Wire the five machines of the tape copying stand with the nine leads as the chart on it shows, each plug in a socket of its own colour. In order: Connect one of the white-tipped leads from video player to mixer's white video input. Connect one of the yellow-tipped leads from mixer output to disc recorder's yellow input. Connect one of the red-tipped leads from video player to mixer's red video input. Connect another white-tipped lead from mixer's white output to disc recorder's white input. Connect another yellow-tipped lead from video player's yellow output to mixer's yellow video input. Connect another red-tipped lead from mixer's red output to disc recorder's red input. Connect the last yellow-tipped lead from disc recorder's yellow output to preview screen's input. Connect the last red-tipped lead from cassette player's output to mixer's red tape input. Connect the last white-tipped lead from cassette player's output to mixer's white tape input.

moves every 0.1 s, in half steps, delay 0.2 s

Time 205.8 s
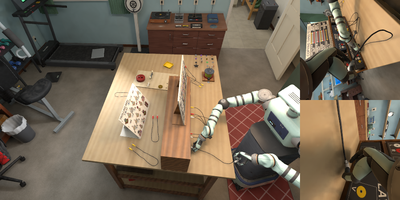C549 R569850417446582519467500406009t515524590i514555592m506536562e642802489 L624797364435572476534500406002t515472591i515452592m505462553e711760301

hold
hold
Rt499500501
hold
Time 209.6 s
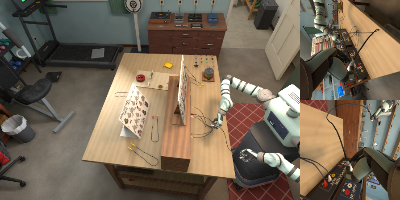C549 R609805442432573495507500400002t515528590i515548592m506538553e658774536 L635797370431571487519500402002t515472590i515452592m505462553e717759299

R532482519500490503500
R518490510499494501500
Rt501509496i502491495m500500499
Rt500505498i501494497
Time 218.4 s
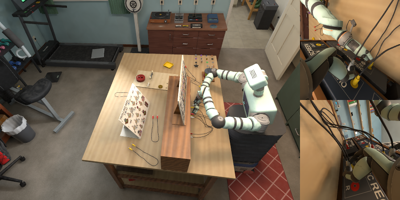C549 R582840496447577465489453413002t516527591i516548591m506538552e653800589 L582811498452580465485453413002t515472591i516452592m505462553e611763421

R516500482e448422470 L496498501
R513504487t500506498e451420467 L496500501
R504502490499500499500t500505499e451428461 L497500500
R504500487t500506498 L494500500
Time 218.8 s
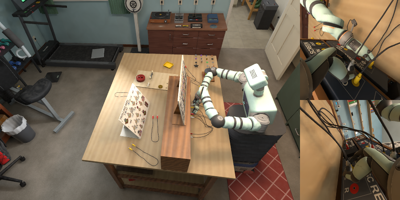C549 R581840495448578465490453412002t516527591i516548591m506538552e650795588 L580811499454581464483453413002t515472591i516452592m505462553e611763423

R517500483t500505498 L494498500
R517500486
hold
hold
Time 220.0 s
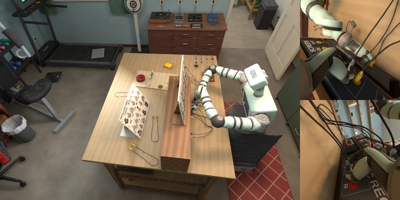C549 R578840496448578464490453412002t516527591i516548591m506538552e646785586 L578811499454581464483453413002t515472591i516452591m505462553e611764423

R513502487500504500500t500508497i501493497m500500501 L503500500t500490495i501510494
R509502489t500510495i501491495 L497500500t501485492i503514491
R507504490t501513494i502489494 L494500500t502482490i504516489
R504506490t501515492i503487492 L493500499t502480488i504518487
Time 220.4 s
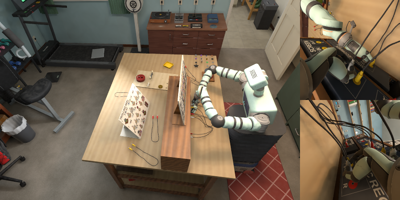C549 R578840497448578465489453412002t516528591i516548591m506538553e646786586 L578811499454581465483453413002t515472591i515452591m505462553e611764423

R503508492t500516491i503485490 L492500497t502480487i505519486
R503506492t501518489i504484488 L492500497
R501506493t501519488i504482487 L492500497t501480487
R500508494t500520487i504481486 L490502496
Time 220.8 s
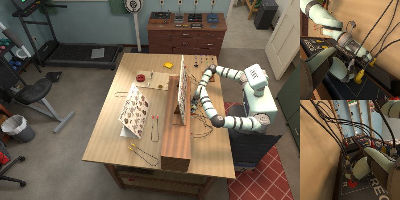C549 R576840497448578465489453412002t517528590i516548591m506538553e645783585 L576811499454582465483453413002t516471591i515452591m505462553e611765424

R496508496 L487502496
R494508497t500520488 L486500497
R493506499500504500500 L484500498
R490506498 L484502498
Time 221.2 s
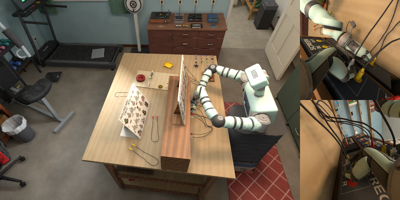C549 R576840497448578465490453412001t518529590i516548591m506538553e644781583 L576811499454582465483453414001t517471590i515451591m505462553e611765424

hold
L490500498
hold
hold
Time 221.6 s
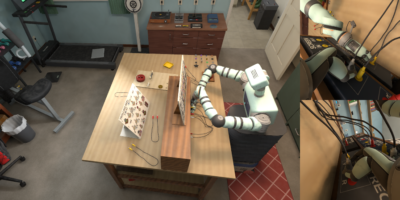C549 R575840497447578465489454412000t518530589i516548591m506538553e643780582 L575811499454582465483453414001t517471590i515451592m505462553e611766425

R503504494t499510495i502489494
R509504494t499500500i500499500
Rt500499500i500501500
R510506493t500499500i500501500e475480466 L492500497
R523504489t500498499i500501499e482488476
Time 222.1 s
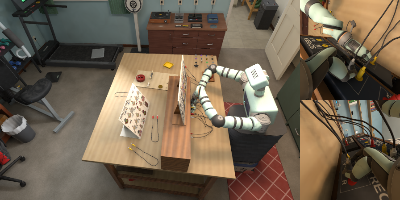C549 R575840497447577466489454412001t518529589i515548592m506538553e644781583 L574811500454582465482453414001t518471590i515451592m505462553e611766425

R537502486499500499500i500502499e493510490
R547504482t500498500e501530499
R548504478499500499500e507550501
R537502478t499500501i500502500m500499503
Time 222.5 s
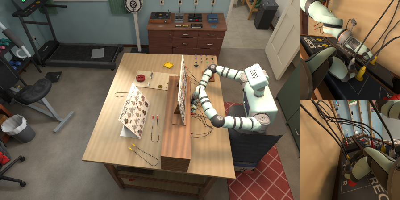C549 R577840497447578465489453412005t518527589i515551591m506538553e645783585 L574811500454582465482453414001t518470590i515451592m505462553e611765425

Rt498500501m500499506
Rt497499501m500499506
Rm500500505
Rm500500504
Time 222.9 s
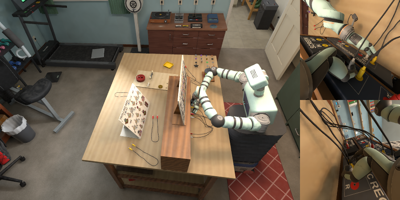C549 R581840497448578465489453412006t518526590i515553591m506537556e650794589 L574811500454582465482453414001t518470590i515451592m505462553e611766424

Rt499500500
R520502483t499500500i499500500
hold
R519500482
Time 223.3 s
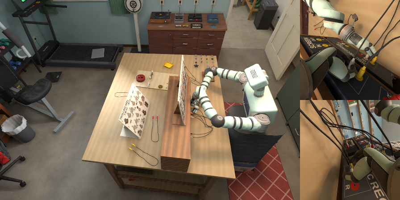C549 R581840497448578465489453412007t515525590i515553591m506536562e650794589 L574811500454582465482453414001t518470590i515451592m505462553e611765425

hold
hold
hold
Rt500505500i500496500
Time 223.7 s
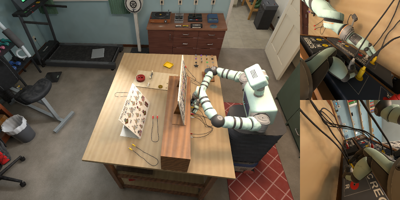C549 R581840497448578465489453412007t515525590i515553591m506536562e650793589 L574811500454582465482453414001t518470590i515451592m505462553e611765425

hold
Ri500496500
Rt500502500i500496500
Rt500502500i501496500
Rt500502500i501495500
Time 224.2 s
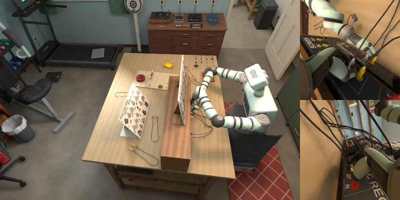C549 R581840497448578465489453412001t515530590i515550591m506536562e650793589 L574811500454582465482453414001t518470590i515451592m505462553e611765425

Rt500503500i501495500
Rt500499500i500499500
Rt500504497i500496497m500500499
Rt501508495i501493495m500500497
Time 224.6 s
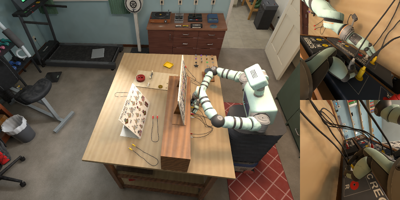C549 R581840497448578465489453412000t515530591i516546593m506536562e650793589 L574811500454582465482453414001t518470590i515451592m505462553e611765425

Rt501511494i502490494
Rm500500497
Ri502490494m500500497
hold
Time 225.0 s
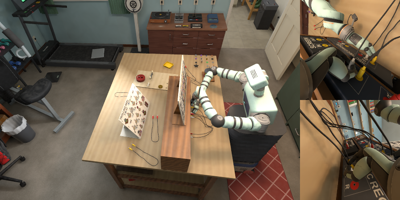C549 R581840497448578465489453412000t515530590i516546592m506536560e650793589 L574811500454582465482453414001t518470590i515451592m505462553e611765425

Rt501511494m500500497
hold
hold
R513504482t501511494i501489493m500500498
R507504485
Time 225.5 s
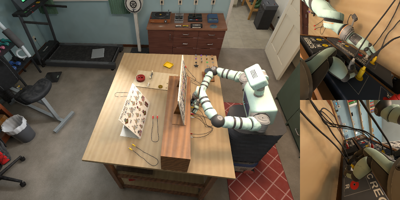C549 R581840497448578465489453412000t515531590i516546592m506537555e650793589 L574811500454582465482453414001t518470590i515451592m505462553e611765425

R503504489
R499504490m500501499e459450459
R497504489500504500500e462458459
R496504490e464464460
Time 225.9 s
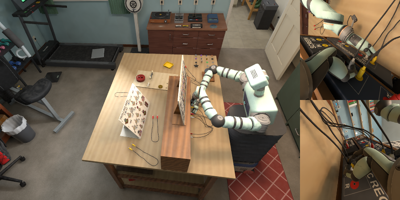C549 R580840497448578464490453412000t516531590i517545592m506537554e648787587 L574811500454581465482453414001t518470590i515451592m505462553e611766425

R496506493
R497506491
R500504492
R499504493
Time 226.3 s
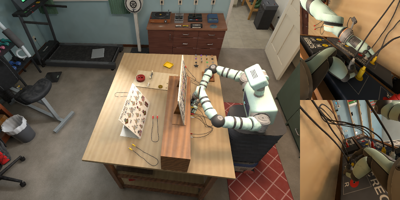C549 R578840497448578465489453412000t517532589i517545591m506538553e646784585 L574811500454582465482453414001t518470590i515451592m505462553e611766425

hold
hold
Lt499485491i503516490
R501506493t498506497i499494496m500500502 L494502497t500495497i501506497
R503506492t498498500i499502499m500499506 L497502497t500501500i499500500
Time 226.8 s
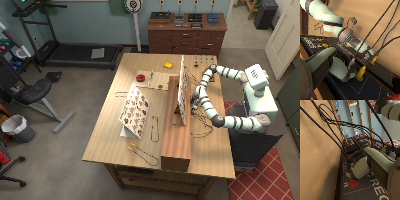C549 R578840497448578465490453412000t517532589i518545591m506538553e645782585 L574811500454581465483453414001t518470590i515451592m505462553e611766425

R507504490t497492502i498508500m499499507 L501502496i499499500
R511500492t498491503i498510501m499499506 L506500497t500502501i500498500
R520494492t499493501i498510502m500500504 L514496500t500503500i500498499
R528486492t500497500i498509503 L521486502t499506500i499495499m500500502
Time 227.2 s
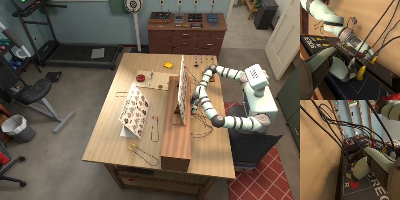C549 R578841497448578465490453412000t516529589i516548589m506536558e645784585 L574811499454581465483453413003t519471590i515450592m505462553e611766424

R541482488499500499500i498506502 L527478505t497505500m500501505
R557478489i500500501e508514506 L535474499t497502500i500497500m500502506
R562470498500502500500i500498500e527544519 L543470492m500501506
R565468506i500497500e528522520 L545470481504500501500t498500500m500500505
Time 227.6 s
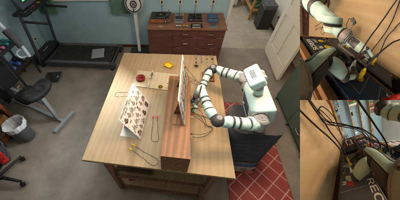C549 R580838499448578464490453412011t515523591i514558592m505536562e649785589 L577808500454581465483453413010t517476590i515445591m505463555e611763424

R569460508500500500500e522486520 L543474464510502504500t499500500
R566446508e517466520 L533480442515504507500
R558436508500500500500e513450519 L522486425523504509500
R545430512504502501500e508440511 L514490417527504510500
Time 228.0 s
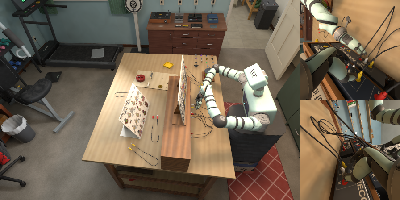C549 R590830505447578466489454412010t515523591i514556592m506536562e661792598 L585802496452582468483456412010t515477590i515444591m505464562e612758417

R537430517510504502500e507436507 L509492412530504513500
R529442524517506506500e507440507 L508494411531502514500
R522454534524506510500 L505496411530502516500
R517462540530506510500 L505496414530500516500
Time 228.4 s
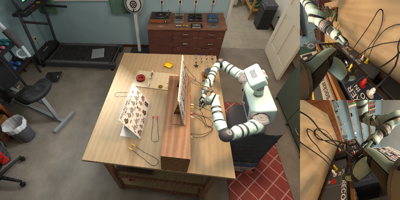C549 R597815511445578470487457411010t515523591i514555592m506536562e669780604 L588799479444582486483473405010t515477590i515444591m505464562e617763391

R514466543531508512500 L505494419528500514500
R511468545531508512500 L506494435521500513500
R511470548531506512500 L506496452515498510500
R509472544528504512500 L505500473508498506500
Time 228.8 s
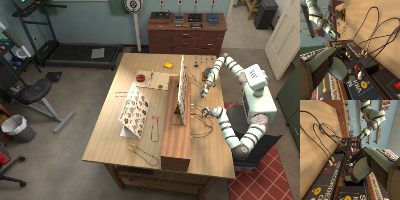C549 R600806521437577490485475404010t515523591i514555592m506536562e677768607 L589798461434575505484493401010t515477590i515444591m505464562e635769365

R507476538525504509500 L503500489504500501500
R505484526518504507500
R506490514510502504500
hold
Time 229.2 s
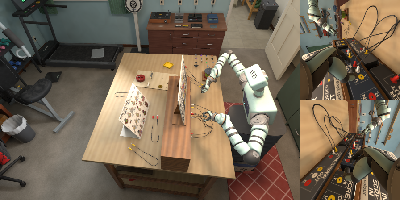C549 R601799532431572509483495402010t515523591i514555592m506536562e684761608 L589797454431571511485500401010t515477590i515444591m505464562e645768358

R504500501503500500500
R504500499
hold
B500499500
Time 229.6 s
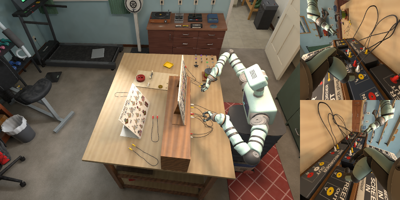C549 R601798534430570513482500402010t515523591i514555592m506536562e685760608 L589797454431572511485500401010t515477590i515444591m505464562e645768358

B500494498
B499484495
B497473491
B496463488
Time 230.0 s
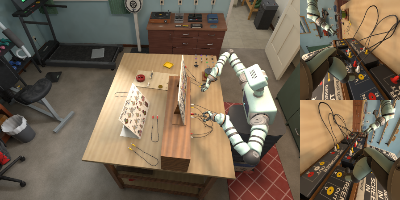C549 R601797534430570513482501402010t515523591i514555592m506536562e685760609 L589798455431572511485500401010t515477590i515444591m505464562e644768359

B496454485
B495447483
B494442481
B494438480
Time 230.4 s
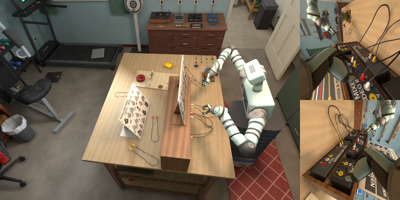C549 R608797554430570516479501402010t515523591i514555592m506536562e695760625 L593797475431571513481500402010t515477590i515444591m505464562e644768377

B494436480
B494436480
B494438480
B494443481
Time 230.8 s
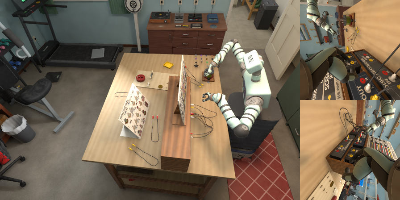C549 R620798587432570520473500404010t515523591i514555592m506536562e710760653 L600797509432572517475500403010t515477590i515444591m505464562e646768408

B495450483
B494458485
B494467488
B495477491
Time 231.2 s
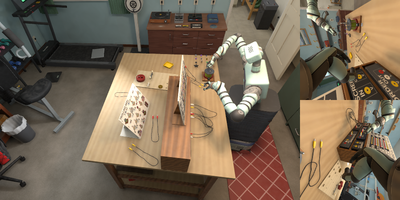C549 R633797617432570523468500405010t515523591i514555592m506536562e726760678 L609797540433571521470500405010t515477590i515444591m505464562e648768437

B497488495
hold
hold
hold
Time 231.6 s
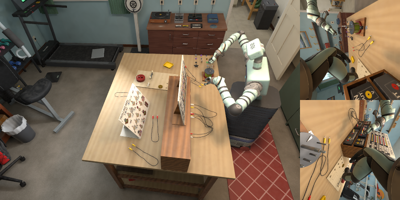C549 R640797630433570525465500406010t515523591i514555592m506536562e735760688 L614797554434571523467500405010t515477590i515444591m505464562e648770451

L504502507
hold
R506502509
hold
